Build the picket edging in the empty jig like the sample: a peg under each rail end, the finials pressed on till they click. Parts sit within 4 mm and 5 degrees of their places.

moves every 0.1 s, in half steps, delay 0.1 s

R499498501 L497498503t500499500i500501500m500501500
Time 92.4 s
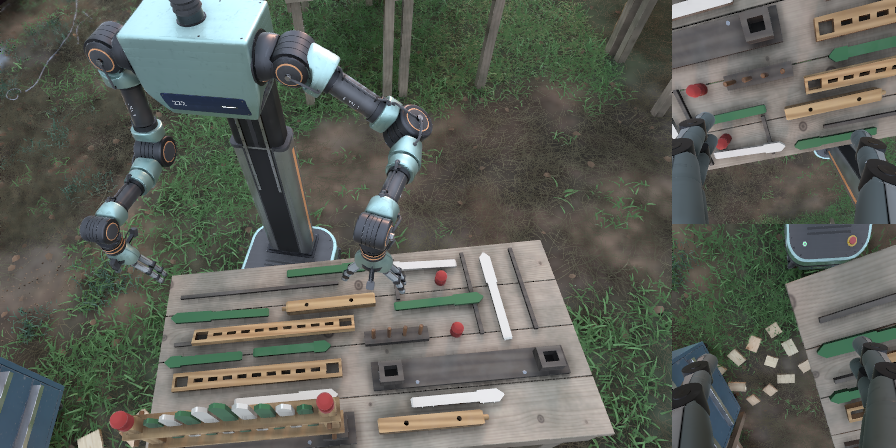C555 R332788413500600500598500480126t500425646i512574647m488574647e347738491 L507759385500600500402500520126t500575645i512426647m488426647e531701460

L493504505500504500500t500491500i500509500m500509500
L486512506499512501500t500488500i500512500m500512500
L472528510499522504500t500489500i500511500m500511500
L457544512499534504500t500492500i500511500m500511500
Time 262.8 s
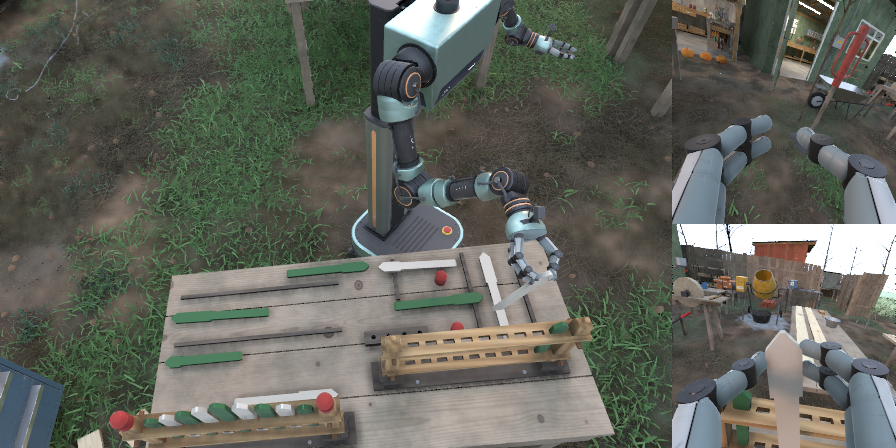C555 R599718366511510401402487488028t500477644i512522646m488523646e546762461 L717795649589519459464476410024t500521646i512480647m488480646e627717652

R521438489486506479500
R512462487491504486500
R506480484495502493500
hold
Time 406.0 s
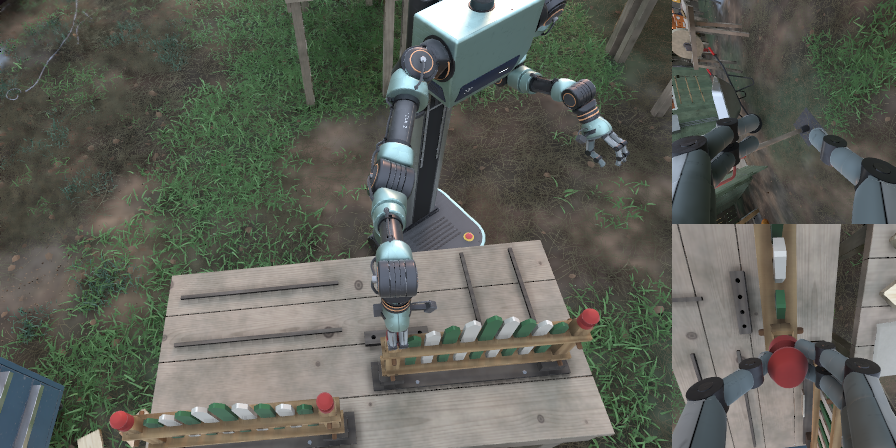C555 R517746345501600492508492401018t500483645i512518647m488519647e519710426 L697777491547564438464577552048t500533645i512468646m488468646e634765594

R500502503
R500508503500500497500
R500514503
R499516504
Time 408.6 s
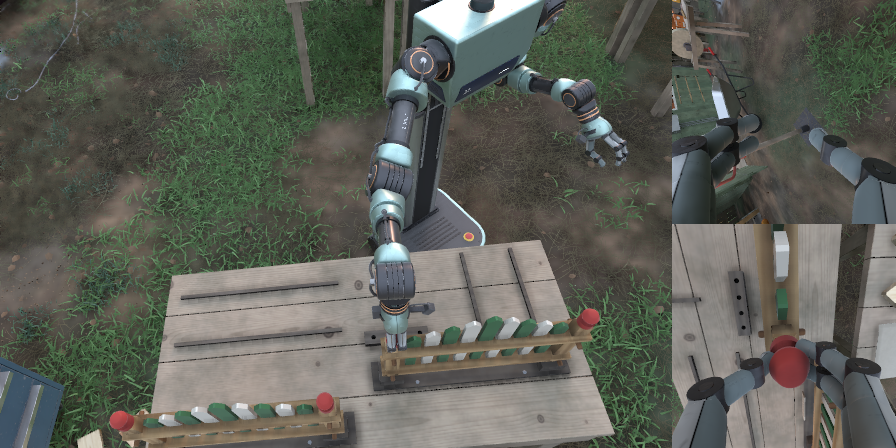C555 R517749345502600492508492401019t500484644i512520647m488520647e518711426 L696777491547564438464577552048t500533645i512468646m488468646e634765594

Rt500497500i500503500m500503500
Rt500496500i500504500m500504500
Rt500489500i500509499m500509499
Rt500486500i500510499m500509499
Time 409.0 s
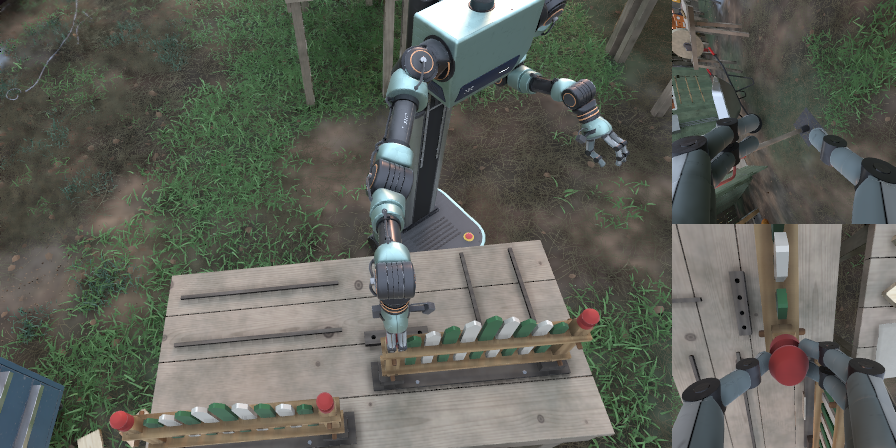C555 R517748345502600492508492401030t500478645i512524647m488525647e518711426 L697777491547564438464577552048t500533645i512468646m488468646e634765594

Rt500489501
Rm500503500
hold
R500492503
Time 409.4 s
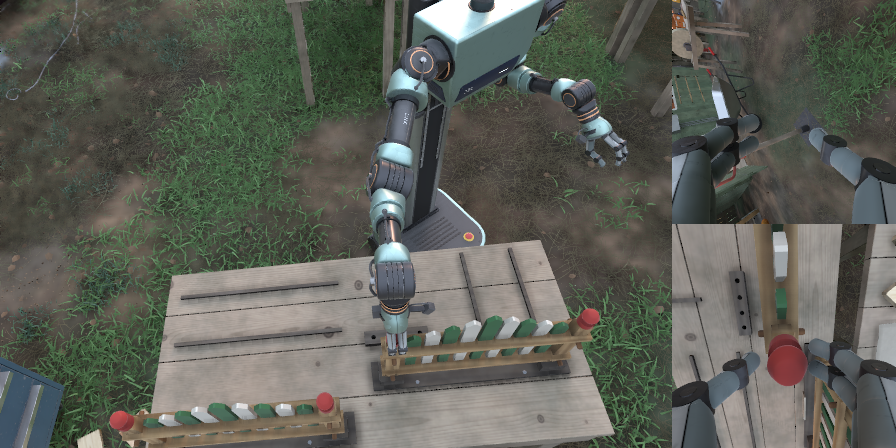C555 R517748345502600493508492401047t500468645i512532647m488532646e518711426 L696777491547564438464577552048t500533645i512468646m488468646e634765594

R500484503
R502474504
R502466504
R500456503
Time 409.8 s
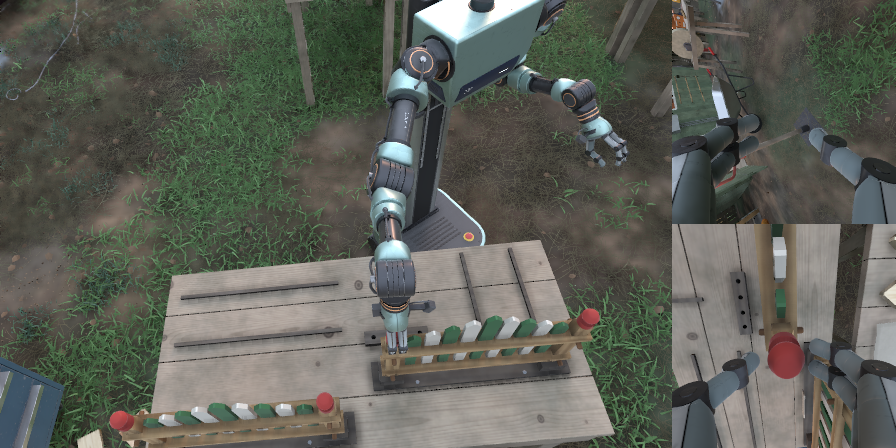C555 R517744345502600492508492401048t500467646i512532647m488532646e519709425 L696777491547564438464577552048t500533645i512468646m488468646e634765594

R499450504
R489442503497502500500
R472436501493506502500
R452430500489510503500
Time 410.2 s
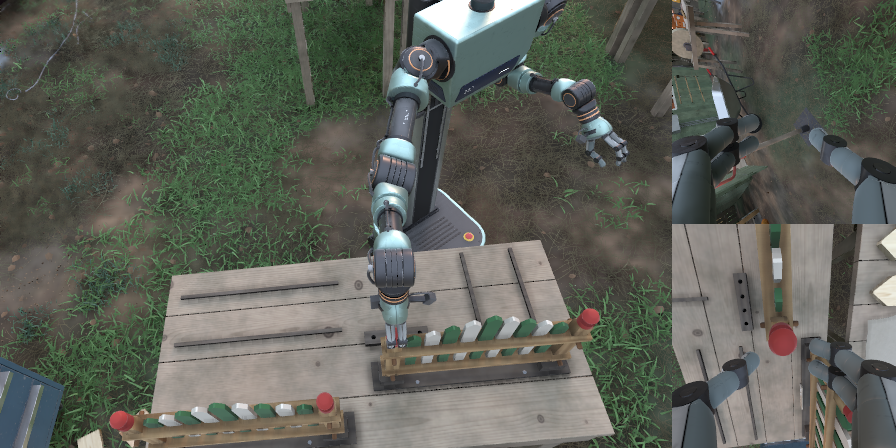C555 R514733344501600490506490401048t500467646i512532647m488532646e519703424 L697777491547564438464577552048t500533645i512468646m488468646e634765594

R439426502486510504500
R444430503485510502500
R451438504487510502500
R466454505490506502500
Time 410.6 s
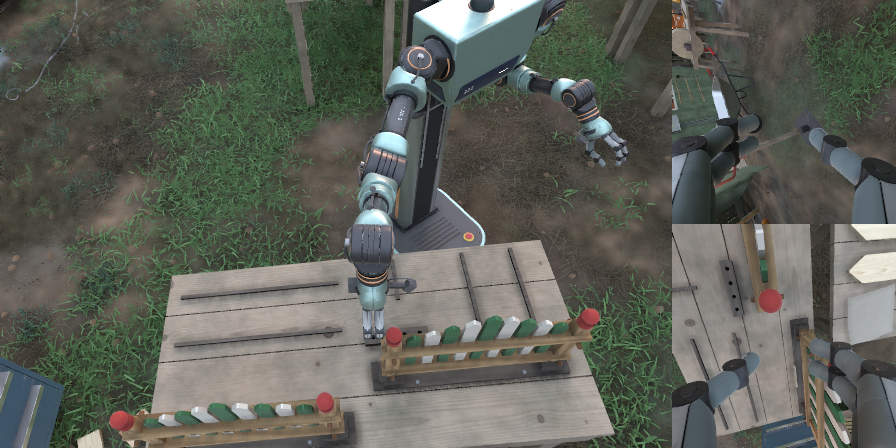C555 R503720344499598482499482402048t500467646i512532647m488532646e514699425 L696777491547564438464577552048t500533645i512468646m488468646e634765594

R478470504493504502500
R489484503
hold
hold
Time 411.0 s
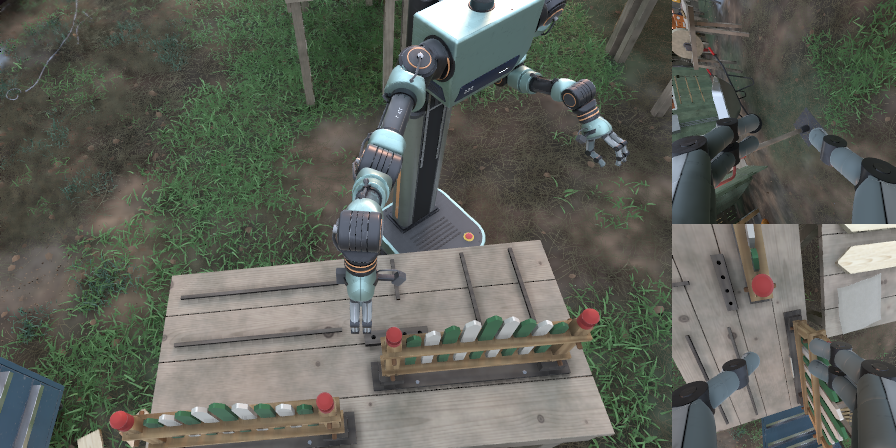C555 R499715344497598478497478403048t500467646i512532647m488532646e512697426 L697777491547564438464577552048t500533645i512468646m488468646e634765594

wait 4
R502498504
hold
R502496504
hold
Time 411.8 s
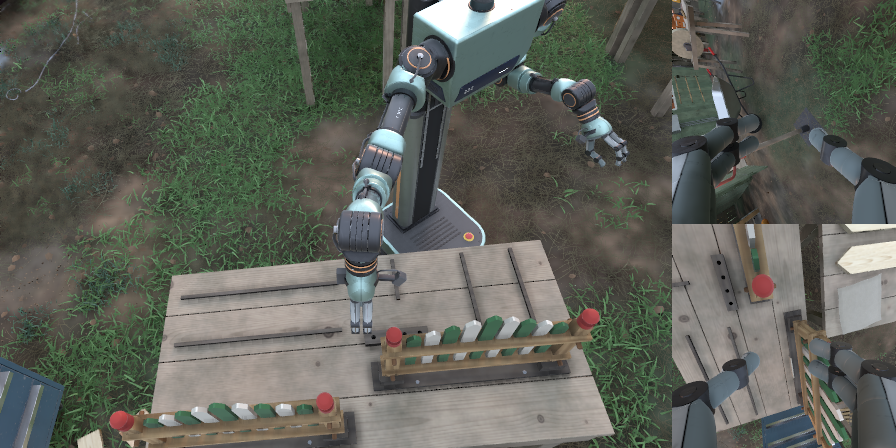C555 R499715344497598478497478403048t500467646i512532647m488532646e512697426 L696777491547564438464577552048t500533645i512468646m488468646e634765594

hold
hold
hold
hold
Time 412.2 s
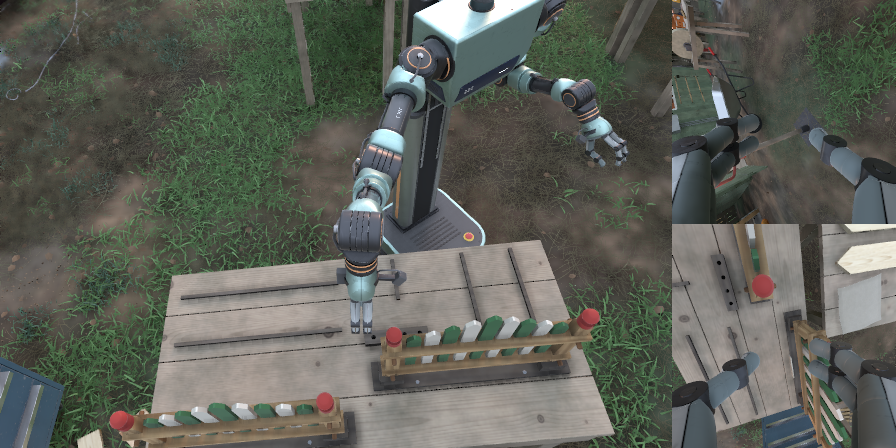C555 R499715344497598478497478403048t500467646i512532647m488532646e512697426 L696777491547564438464577552048t500533645i512468646m488468646e634765594

hold
hold
hold
hold
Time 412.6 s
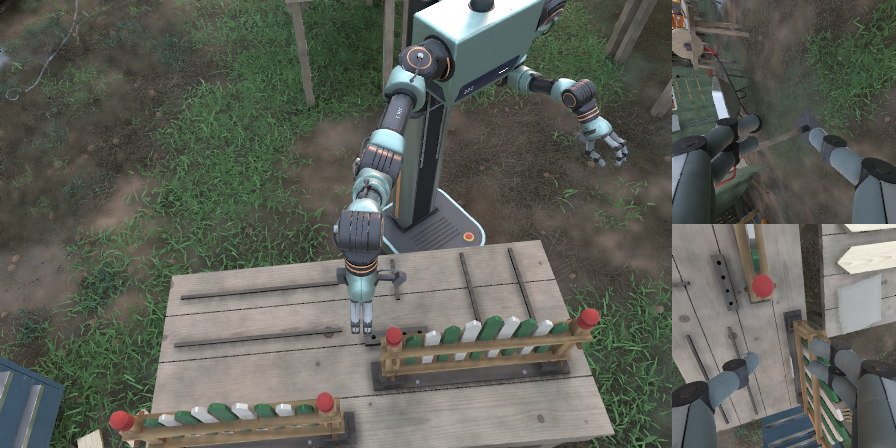C555 R499715344497598478497478403048t500467646i512532647m488532646e512697426 L696777491547564438464577552048t500533645i512468646m488468646e634765594

done
